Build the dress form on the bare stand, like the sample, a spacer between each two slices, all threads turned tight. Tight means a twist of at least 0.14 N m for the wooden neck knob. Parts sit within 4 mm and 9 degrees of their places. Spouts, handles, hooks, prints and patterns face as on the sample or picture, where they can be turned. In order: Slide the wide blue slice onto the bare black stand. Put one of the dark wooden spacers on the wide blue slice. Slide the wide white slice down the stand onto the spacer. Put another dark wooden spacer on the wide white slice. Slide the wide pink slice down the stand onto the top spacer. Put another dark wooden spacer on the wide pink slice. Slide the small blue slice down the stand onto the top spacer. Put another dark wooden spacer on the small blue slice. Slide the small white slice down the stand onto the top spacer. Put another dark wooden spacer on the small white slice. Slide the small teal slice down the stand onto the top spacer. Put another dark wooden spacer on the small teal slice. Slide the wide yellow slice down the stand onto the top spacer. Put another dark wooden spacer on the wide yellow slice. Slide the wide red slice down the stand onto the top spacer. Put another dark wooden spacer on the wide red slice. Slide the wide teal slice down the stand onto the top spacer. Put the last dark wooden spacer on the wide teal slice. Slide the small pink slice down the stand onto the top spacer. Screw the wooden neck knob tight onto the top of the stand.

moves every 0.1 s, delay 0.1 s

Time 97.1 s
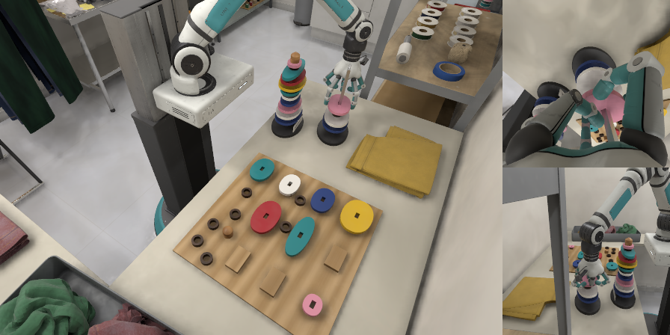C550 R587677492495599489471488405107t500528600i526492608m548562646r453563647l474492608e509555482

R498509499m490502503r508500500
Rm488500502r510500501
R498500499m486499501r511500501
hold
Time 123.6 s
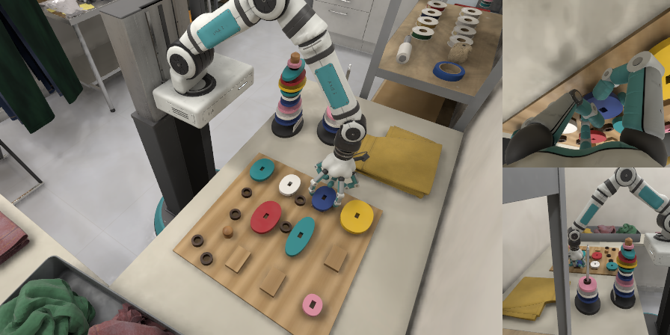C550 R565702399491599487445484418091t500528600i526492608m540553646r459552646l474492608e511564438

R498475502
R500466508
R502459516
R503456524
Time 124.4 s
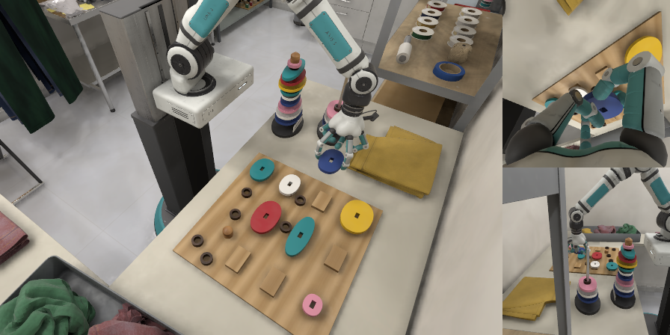C550 R568671415491599486447484417091t500528600i526492608m540553646r459552646l474492608e498548451

R504462537501494500500
R503463537500494500500
R503464538500494500500
R503464539501493500500
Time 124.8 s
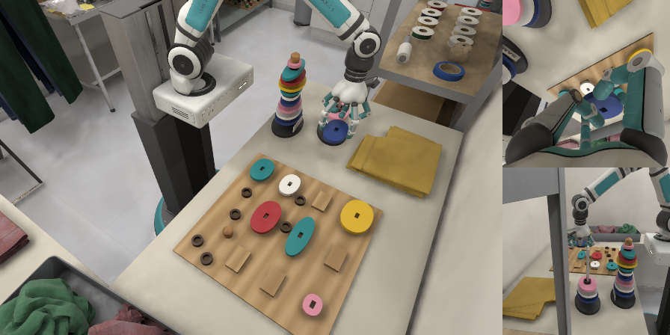C550 R570654432493599485455484412091t500528600i526492608m540553646r459552646l474492608e490541460

R503464539501493500500
R503465540501494500500
R503466541501494500500
R504468542500493501500
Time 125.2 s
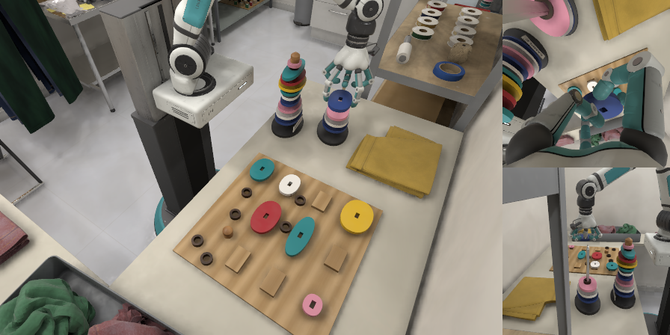C550 R572639450495599486464485408091t500528600i526492608m540553646r459552646l474492608e482537466

R506470542500493501500
R508474544501494500500
R511478545501495500500
R515484546
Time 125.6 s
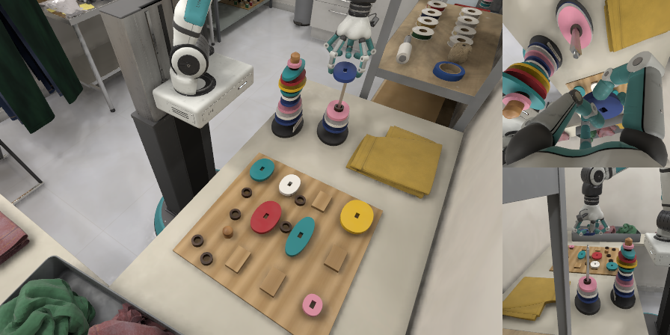C550 R576627469496599485473485405091t500528600i526492608m540553646r459552646l474492608e480536471

R519492544500499500500
R518503537
R515511527
R508513515
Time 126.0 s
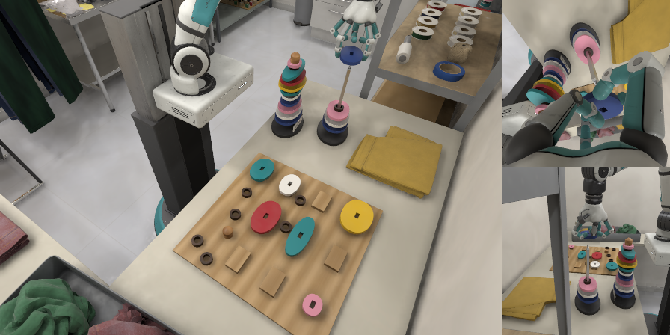C550 R584625487496599485475484404091t500528600i526492608m540553646r459552646l474492608e488540477

R502512505
R499506500
R498501499
hold
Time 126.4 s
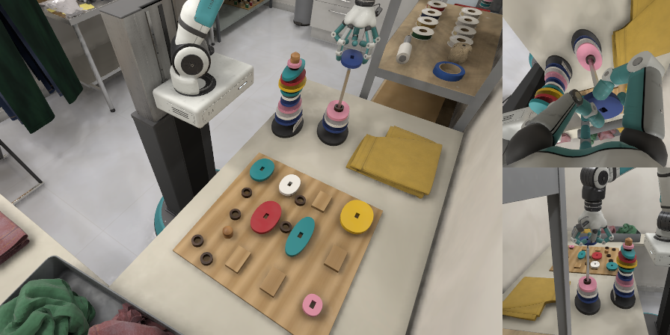C550 R586630490496599485475484404091t500528600i526492608m540553646r459552646l474492608e492542478

hold
hold
hold
hold
R499500499499499500500
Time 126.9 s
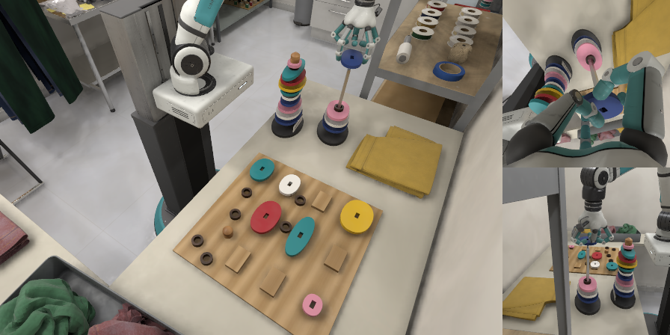C550 R586630490496599485475484404091t500528600i526492608m540553646r459552646l474492608e492542478

R498501499498499501500
R498503500497499501500
R498504500497499501500
R498506499
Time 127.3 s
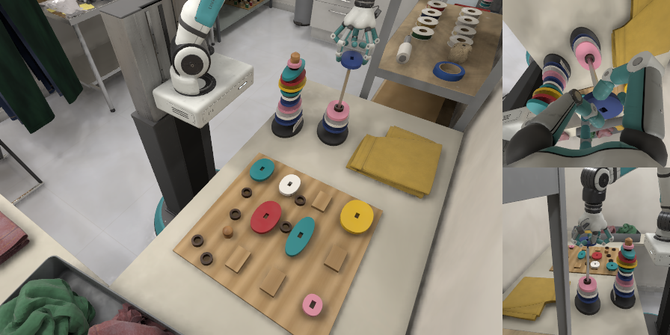C550 R586631490495598482477481405091t500528600i526492608m540553646r459552646l474492608e492542479

R498508499499500500500
R498508499
R499508500
R499509500
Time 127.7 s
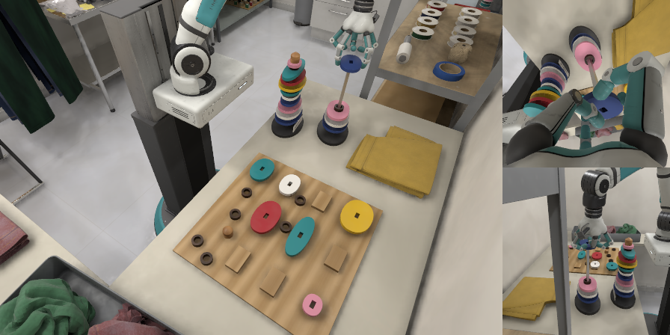C550 R586635489494598480477480405091t500528600i526492608m540553646r459552646l474492608e494543480

R498510499
R498515499
R498521500
R499530500
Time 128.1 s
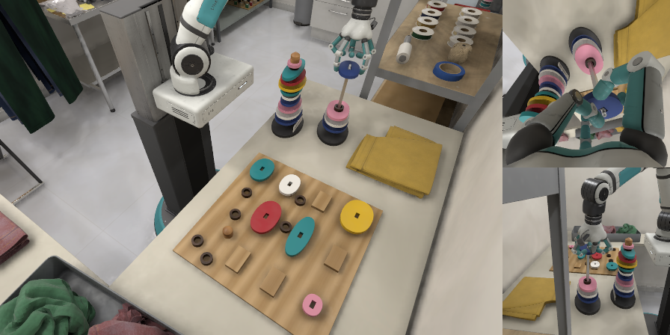C550 R586641489494598480477480405091t500528600i526492608m540553646r460552646l474492608e495544480

R499536499
R498540499
R498540500
R498539500
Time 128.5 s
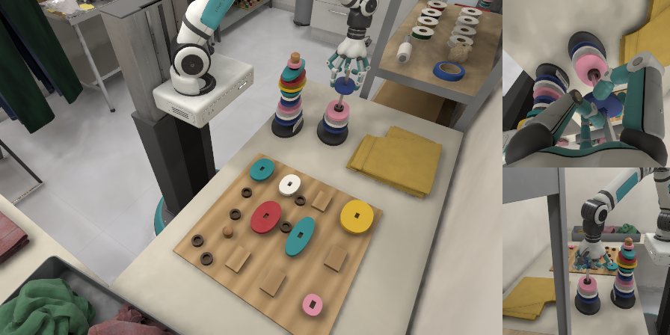C550 R586658489494598480477479405091t500528600i526492608m540553646r459552646l474492608e501548481

R498538499
R499531500
R499523500
R498515500
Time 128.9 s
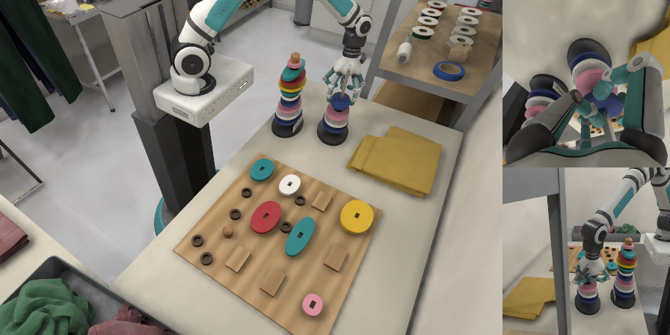C550 R586674489494598480477479405091t500528600i526492608m540553646r460552646l474492608e507553483

R498508499
R499503500
hold
hold
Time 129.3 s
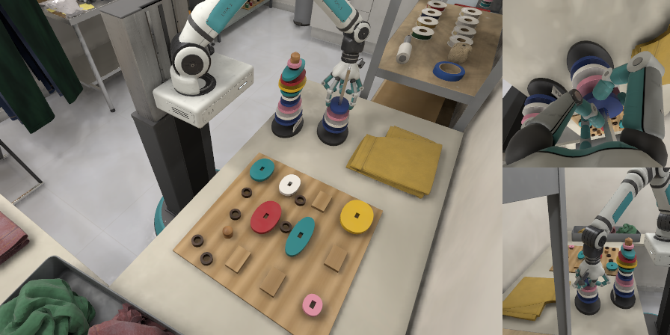C550 R586678489494598480477479405091t500528600i526492608m540553646r459552646l474492608e509555483

Rm505507500r495507500
Rm506509499r494508500
R498499499m508511498r493510499
Rm506508499r494509499
Rm502504501r497506500
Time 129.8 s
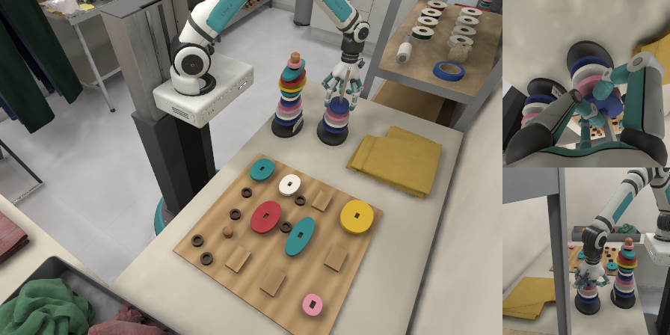C550 R585678489494598480477479405105t500528600i526492608m546562645r454560646l474492608e509555483

Rr499504501
Rm500501501r500502501
Rm500501501
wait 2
R499493501
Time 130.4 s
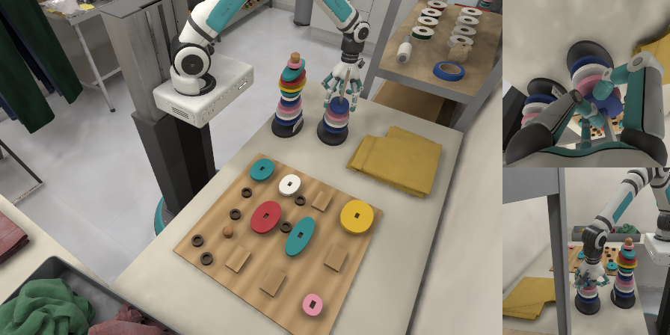C550 R585678489494598480477480405112t500528600i526492608m548566647r451566647l474492608e509555483

R500486503
R500479506
R500472507500499500500
R499462508500497500500
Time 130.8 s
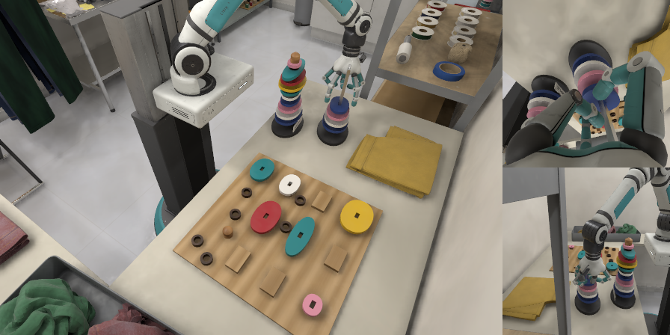C550 R586671491494598480477480405112t500528600i526492608m548566647r451566647l474492608e507553483

R497453508500496500500
R492449502499494500500
R488449495499491500500
R483453486499489500500
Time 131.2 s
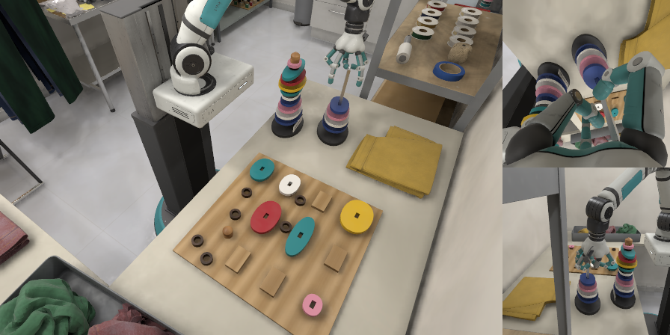C550 R584651493497598479485479403112t500528600i526492608m548566647r451566647l474492608e499547482

R479458477498488500500
R476465469498487501500
R474472463498487501500
R473479459498487500500
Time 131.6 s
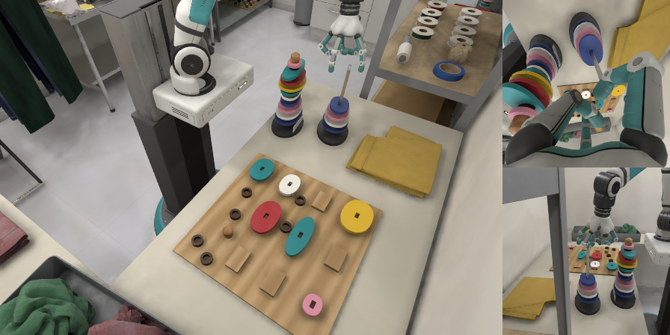C550 R575634482501597477504477403112t500528600i526492608m548566647r451566647l474492608e483538477

R473484457498487500500
R474489455498487500500
R476492453498487500500
R477494452498488500500
